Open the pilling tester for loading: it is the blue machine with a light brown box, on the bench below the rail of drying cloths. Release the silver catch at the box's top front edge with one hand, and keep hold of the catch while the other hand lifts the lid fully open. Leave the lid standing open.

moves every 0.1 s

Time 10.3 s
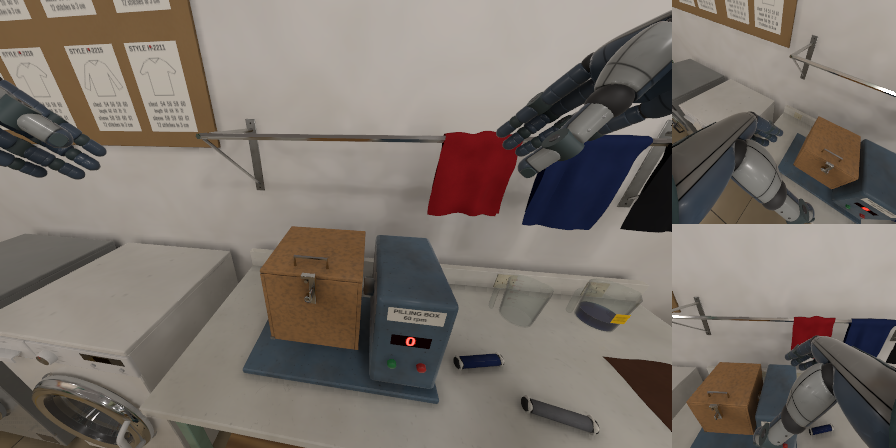C526 R544506306447577535540487591093t515490622i521603619m504605623r487605619l472601598e608545254 L437506304565572525558475422093t515510622i521397619m504395623r487394619l472398598e390542243

Rt500501500i500499500m500499500r500499500l500499500 Lt500499500i500501500m500501500r500501500l500501500
R496502503500500498500t500512500i500489503m500488500r500488500l500492504 L499503503502501500500t500488500i500511503m500512500r500512500l500508504
R489505508501500494500 L496507508504503501500
R479510513502501488500t500511500m500489500r500489500 L493512515507506502500t500489500m500512500r500511500
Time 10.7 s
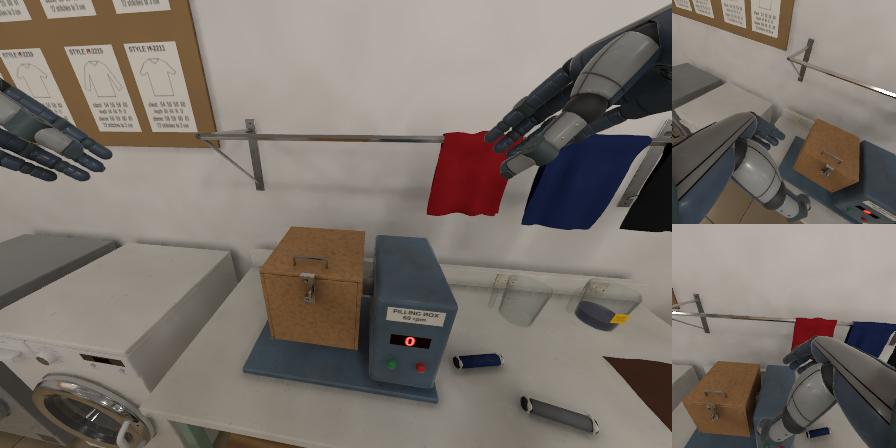C526 R542507307450579535540485591082t515499622i521595621m504596623r488596620l472596601e607544255 L437507305565572526556478420082t515501622i521405621m504404623r488404620l472404601e388544244

R472515518503501484500t500511500i500492502m500489500r500490499l501495502 L490517520509508503500i500505501m500504500r500503500l500505502
R468518520504501482500t500511500i500482501m500488500r500489500l501494502 L490520522511509503500t500499500i500504501m500499500r500503500
R469518519504500482500t500510500m500488500r500489500e483489516 L492520521512509503500t500492500i500507501m500501500
R471519517504499482500t500507500i500489500m500488500r500488500l500495502e482490517 L494521518512509503500t500498500i500501500m500502500l500499500
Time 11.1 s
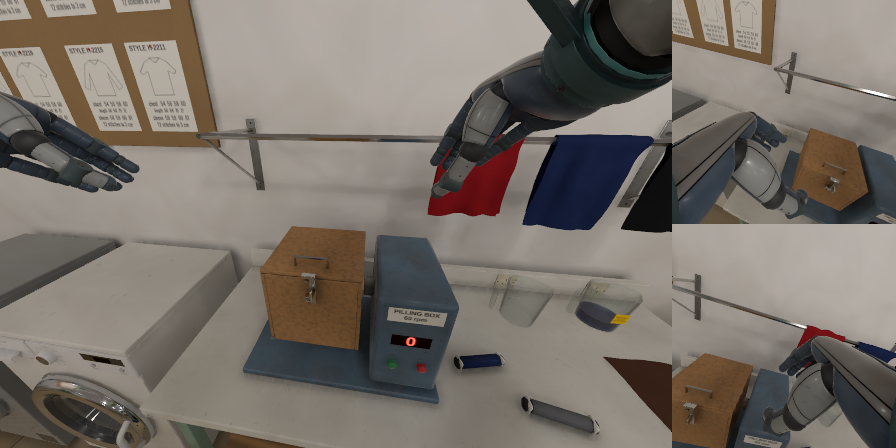C526 R531514315472587540535471589055t515511622i521579623m504583623r488584620l472589604e601539260 L433515314565571528546493412072t515496622i521411623m504407623r488408620l472409603e383555246

R474520515505499482500t500505500i500493500m500489500r500489500l500496502e483492515 L496521517511509502500t500493500i500504501m500503500l500500501
R474520514505499482500t500505500m500495500r500495500l500495502e483492514 L497520516511509502500t500502500i500497500l501502501
R474521513505498482500t500506500m500496500r500496500l500491502e482493515 L498521515512509503500l500501500
R475521513505498482500t500507500l500489502 L499521513512509503500
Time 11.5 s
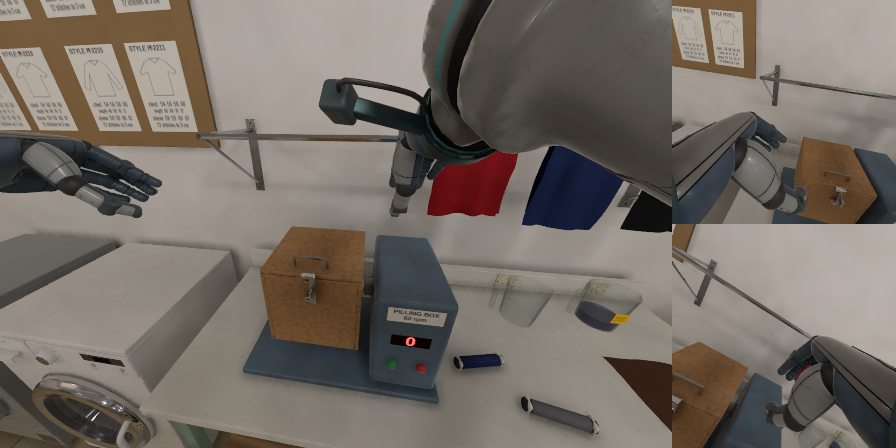C526 R520523322496589545523457587041t515517622i521572623m504574623r488575620l472583606e593535267 L432524322566568531533510406068t515493622i521411623m504410623r488409620l472410604e378566242

R477522512505498483500t501507498i500494499m500495499 L500521512512509503500l500499500
R478522510504497483500t500501500i500500499m500499500l500498500 L501521511512509503500l500501500
R478522509504496482500t500501500i500501500l500499500 L502522511511509503500
R479523509505496482500m500502500l500499500e482500516 L504521510511509503500l500500501
